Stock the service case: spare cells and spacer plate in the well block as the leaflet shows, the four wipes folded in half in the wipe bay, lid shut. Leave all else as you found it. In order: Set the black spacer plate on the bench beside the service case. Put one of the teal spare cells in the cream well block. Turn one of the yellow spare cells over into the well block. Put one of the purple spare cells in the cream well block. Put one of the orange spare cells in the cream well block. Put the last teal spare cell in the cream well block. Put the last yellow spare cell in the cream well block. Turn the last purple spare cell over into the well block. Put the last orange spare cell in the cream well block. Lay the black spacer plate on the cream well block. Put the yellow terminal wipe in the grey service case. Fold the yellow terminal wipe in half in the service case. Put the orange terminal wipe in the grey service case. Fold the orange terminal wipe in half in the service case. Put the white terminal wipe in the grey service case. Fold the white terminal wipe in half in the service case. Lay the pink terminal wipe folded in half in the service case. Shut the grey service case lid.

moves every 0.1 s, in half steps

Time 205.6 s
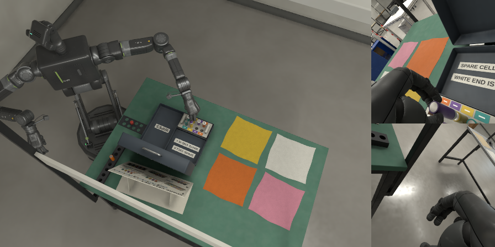C563 R297905419500600500530500405036t515521624i523572626m506573626r490540566l478539559e213863466 L512899465508600494457509590013t514468624i524440625m507441626r490457556l478458551e467838559

L537504478501498496500t503486496i498508497m499507497
L526504480500500497500
L513502490500500497500
L503498497
L500496500
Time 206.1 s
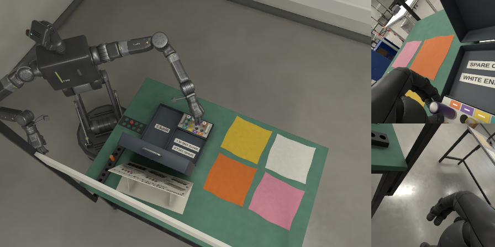C563 R297905419500600500530500405036t515521624i523572626m506573626r490540566l478539559e213863466 L519900461510599495457509590013t515469624i523440625m506441625r490457556l478458551e468828549

hold
hold
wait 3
L497496500
hold
Lt501486496i499509497
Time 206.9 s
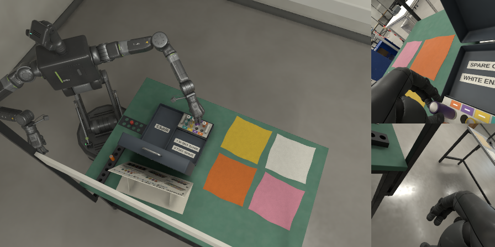C563 R297905419500600500530500405036t515521624i523572626m506573626r490540566l478539559e213863466 L519900461510599495457509590013t515469624i523440625m506441625r490457556l478458551e468828550

hold
hold
L499500499
L497504500500500497500
L497508500500500494500
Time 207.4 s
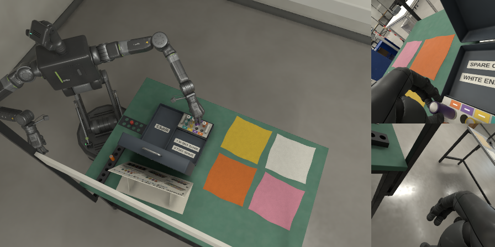C563 R297905419500600500530500405036t515521624i523572626m506573626r490540566l478539559e213863466 L519900461511599495457509590013t515469624i524440625m506441625r490457556l478458551e468828549

L497514500499500496500
L496522499499500496500
L497528500
L499528499
L499528499
